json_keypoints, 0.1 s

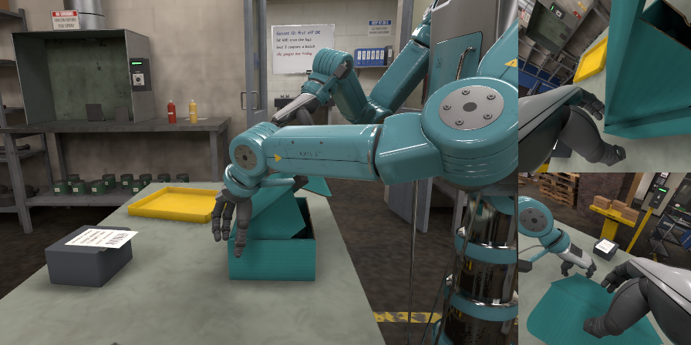R 426 25 221, -9 37 -92, 100 2 -8, 60, tips 16 9 124, 21 84 125, 4 84 125. L 544 137 79, 12 7 -99, -53 85 0, 60, tips 15 -9 124, 21 -84 125, 5 -84 125. Base. Camera 428 747 370, 9 -97 -25, -100 -9 -2
{"right": {"points": [436.1, -20.0, 332.4, 386.0, 23.7, 224.8, 465.6, 25.6, 218.2], "thumb": [15.6, 9.3, 124.2], "index": [20.9, 84.3, 125.2], "middle": [3.7, 84.0, 124.8]}, "left": {"points": [529.6, 128.6, 197.6, 522.6, 171.3, 78.7, 564.8, 103.0, 78.8], "thumb": [14.9, -8.9, 124.4], "index": [21.2, -84.1, 125.4], "middle": [4.5, -84.2, 125.0]}, "base": [0.0, 0.0, 0.000]}

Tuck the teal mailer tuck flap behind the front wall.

{"right": {"points": [434.8, -20.3, 325.5, 384.8, 23.2, 217.8, 464.3, 25.2, 211.3], "thumb": [15.7, 9.9, 123.9], "index": [20.9, 83.8, 125.0], "middle": [3.8, 84.2, 124.8]}, "left": {"points": [529.6, 128.5, 197.7, 522.8, 171.1, 78.8, 564.8, 103.1, 78.8], "index": [21.2, -83.7, 125.2], "middle": [4.5, -84.4, 125.0]}, "base": [0.1, -0.1, 0.000]}
